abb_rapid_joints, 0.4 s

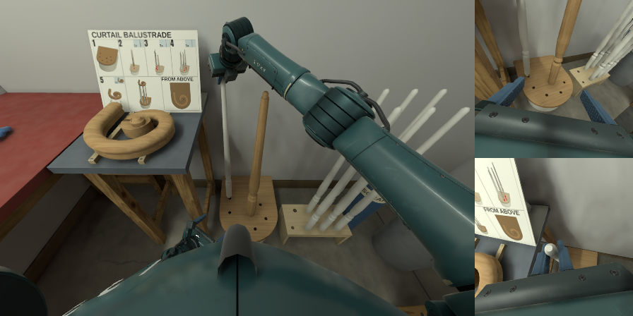R joints 88 -8 -56 35 -132 64 17, 727 54 807, 64 27 -72, 38 -92 0, 16. L joints -4 31 -48 89 -55 -9 -102, 386 93 359, 72 -50 -48, -57 -82 -1, 110. Torso joints 298. Base. Head 0 46. Camera 110 0 1037, 70 0 -72, 0 -100 0
T_ROB_R: MoveAbsJ [87.6,-8.4,-56.4,34.9,-132.0,64.2,16.8], vmax, fine, tool0;
T_ROB_R: g_MoveTo 15.8;
T_ROB_L: MoveAbsJ [-4.0,30.6,-47.8,88.7,-55.3,-8.9,-102.1], vmax, fine, tool0;
T_ROB_L: g_MoveTo 110.0;
Set_torso [298.0];
Set_base [0.0,0.0,0.0];
Set_head [0.0,45.7];

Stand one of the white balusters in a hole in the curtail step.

T_ROB_R: MoveAbsJ [86.5,-7.2,-56.8,37.7,-132.5,64.7,18.0], vmax, fine, tool0;
T_ROB_R: g_MoveTo 0.1;
T_ROB_L: MoveAbsJ [-4.0,30.6,-47.8,88.7,-55.4,-8.8,-102.1], vmax, fine, tool0;
Set_base [-0.1,-0.1,0.0];
